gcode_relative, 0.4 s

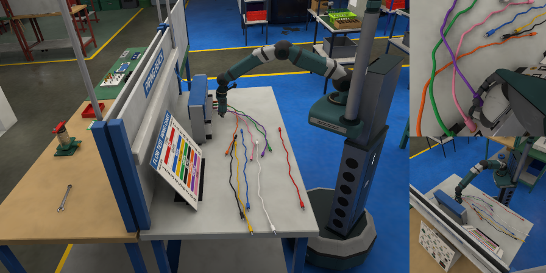R 660 287 54, 61 -28 -74, -56 50 -66, 2, tips 18 35 106, 18 58 107, 7 45 62. Base. Camera -484 1439 964, 62 -55 -55, -70 -71 -9

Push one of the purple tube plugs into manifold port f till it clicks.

G91 G1 X7.1 Y4.5 Z0.2 A0.1 B-0.1 C-0.4 S0.0
